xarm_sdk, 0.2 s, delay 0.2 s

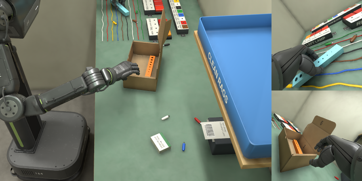R 543 -161 991, 32 45 -83, 64 54 54, 35, tips 12 16 105, 18 63 105, 3 63 105, -11 63 103, -23 65 92. L 415 520 886, 17 -9 -98, -83 -54 -9, 20, tips 14 -21 105, 18 -53 106, 4 -53 105, -11 -52 102, -23 -51 92. Base. Camera 652 -1052 1835, -6 69 -72, 100 9 0
right.set_servo_cartesian([542.8, -160.9, 991.5, 146.9, -6.7, 134.4])
right.set_gripper_position(366)
right.move_thumb(12.3, 15.5, 104.7)
right.move_index(17.7, 62.6, 105.0)
right.move_middle(3.1, 63.1, 105.2)
right.move_ring(-10.6, 62.9, 102.5)
right.move_little(-22.9, 65.0, 91.8)
left.set_servo_cartesian([415.0, 519.5, 885.9, -174.5, -9.9, -57.8])
left.set_gripper_position(207)
left.move_thumb(14.0, -20.8, 104.6)
left.move_index(17.8, -53.4, 105.6)
left.move_middle(3.8, -52.7, 105.1)
left.move_ring(-10.6, -51.9, 102.2)
left.move_little(-23.2, -51.2, 92.1)
base.move(0.0, 0.0, 0.0)

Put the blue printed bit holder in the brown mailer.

right.set_servo_cartesian([542.6, -161.0, 991.7, 146.7, -6.6, 134.4])
right.set_gripper_position(370)
right.move_thumb(12.4, 15.5, 104.8)
right.move_index(17.7, 63.3, 105.1)
right.move_ring(-10.5, 63.1, 102.6)
left.set_servo_cartesian([422.6, 495.0, 967.8, -167.6, -10.2, -62.2])
left.set_gripper_position(49)
left.move_thumb(12.5, -38.1, 99.6)
left.move_index(17.3, -43.2, 102.6)
left.move_middle(3.8, -48.7, 104.1)
left.move_ring(-10.4, -50.3, 101.8)
left.move_little(-23.0, -50.6, 91.9)
base.move(-0.2, -0.3, 0.0)
